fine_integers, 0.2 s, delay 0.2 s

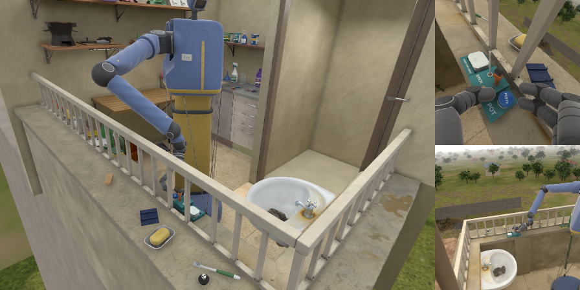R 832 -117 886, 71 -8 -69, 3 -99 15, 40, tips 0 -33 159, 15 29 160, -15 30 160. Base. Camera 1935 -68 1693, -89 12 -43, 11 99 5
83219,-11719,88614,27815,1283,11674,3962,0,-3267,15935,1517,2940,15967,-1517,2950,16008,0,0,0

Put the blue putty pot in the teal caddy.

79665,-9527,92880,27811,1261,11659,3833,0,-3154,15939,1517,2951,15957,-1517,2943,15997,-13,-12,-2
